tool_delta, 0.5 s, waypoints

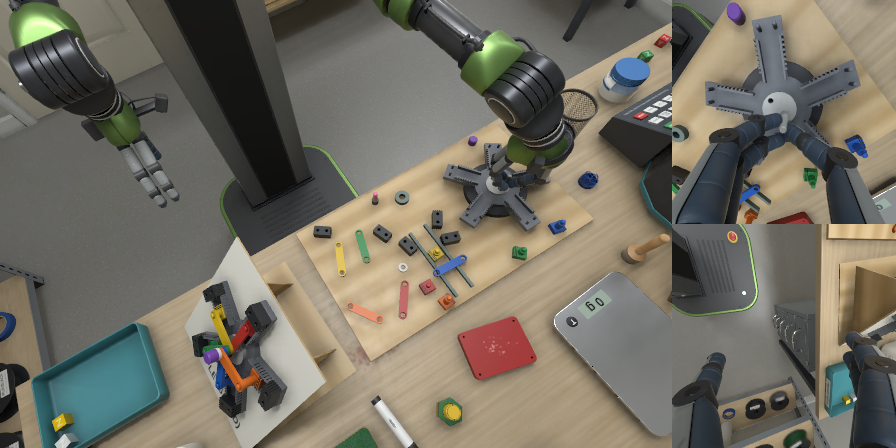R -363 534 361, 15 96 -25, 47 -29 -83, 126, tips 0 -75 146, 12 74 147, -12 74 147. L 279 621 367, -5 100 7, 94 7 -32, 0, tips 0 8 146, 12 -10 147, -12 -5 145. Base. Camera 697, -7 90 42, 100 8 0

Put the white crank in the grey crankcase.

R500500500500500500500i500500500m500500500 L500500500500500500511t500507500i500496500m500493502 B500500500
